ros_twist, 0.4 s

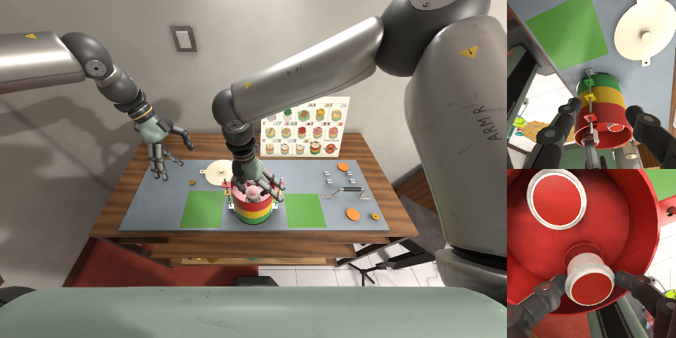R 421 2 206, -15 -16 -98, -23 -96 19, 44, tips 0 -32 145, 23 93 137, 0 30 147, -23 93 137. L 509 237 282, -10 -36 -93, 90 -42 6, 45, tips 0 44 145, 23 -92 137, 0 -18 157, -23 -92 137. Base. Head 0 52. Camera 131 2 700, 61 0 -79, 0 -100 0

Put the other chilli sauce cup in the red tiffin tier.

right_twist: {linear: {x: -0.001, y: 0.000, z: -0.016}, angular: {x: 0.00, y: 0.04, z: 0.00}}
right_gripper: {position: 0.029}
right_thumb: {thumb_x: 0.000, thumb_y: 0.000, thumb_z: 0.000}
right_index: {index_x: 0.000, index_y: 0.000, index_z: 0.000}
right_middle: {middle_x: 0.000, middle_y: 0.000, middle_z: 0.000}
right_ring: {ring_x: 0.000, ring_y: 0.000, ring_z: 0.000}
left_twist: {linear: {x: 0.000, y: 0.000, z: 0.000}, angular: {x: 0.00, y: 0.00, z: 0.00}}
left_gripper: {position: 0.045}
left_thumb: {thumb_x: 0.000, thumb_y: 0.000, thumb_z: 0.000}
left_index: {index_x: 0.000, index_y: 0.000, index_z: 0.000}
left_middle: {middle_x: 0.000, middle_y: 0.000, middle_z: 0.000}
left_ring: {ring_x: 0.000, ring_y: 0.000, ring_z: 0.000}
cmd_vel: {linear: {x: 0.000, y: 0.000}, angular: {z: 0.000}}
head: {pan: 0.00, tilt: 0.00}
